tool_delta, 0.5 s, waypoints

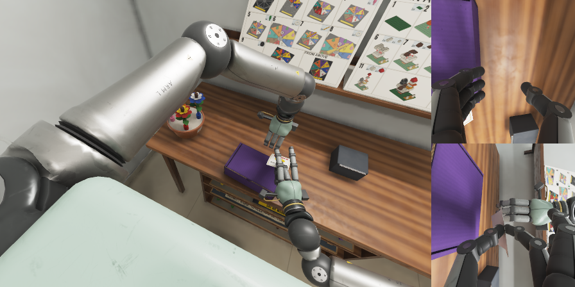R 224 570 305, -3 22 98, 3 -98 22, 0, tips 0 -6 144, 23 78 145, 0 7 146, -23 86 142. L 256 601 460, 9 99 12, 53 -15 83, 60, tips 0 39 145, 23 -38 147, 0 -38 147, -23 -38 146. Base. Camera 1501, 0 81 58, 100 0 0

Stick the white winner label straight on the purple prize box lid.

R567497520511503521500t500506497i500500500m500490495r500500500 L501500500500500500501t500501500i500501500m500499500r500500500 B500500500
